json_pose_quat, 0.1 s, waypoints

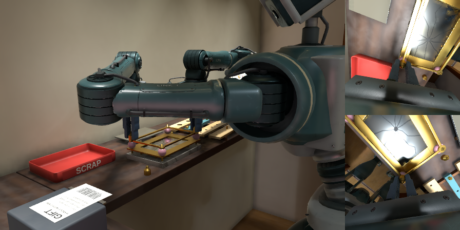R 347 16 924, 0 -1 -100, 91 -42 0, 16. L 457 192 924, 1 0 -100, -100 -9 -1, 17. Base. Camera -194 821 1191, 60 -76 -23, -79 -62 -2
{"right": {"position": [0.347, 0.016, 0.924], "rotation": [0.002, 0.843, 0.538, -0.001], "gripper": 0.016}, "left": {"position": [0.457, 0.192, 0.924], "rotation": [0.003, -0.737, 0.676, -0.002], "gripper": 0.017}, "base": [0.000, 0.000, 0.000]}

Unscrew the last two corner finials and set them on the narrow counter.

{"right": {"position": [0.347, 0.015, 0.923], "rotation": [0.002, 0.829, 0.559, -0.002], "gripper": 0.009}, "left": {"position": [0.457, 0.192, 0.923], "rotation": [0.003, -0.754, 0.657, -0.003], "gripper": 0.010}}
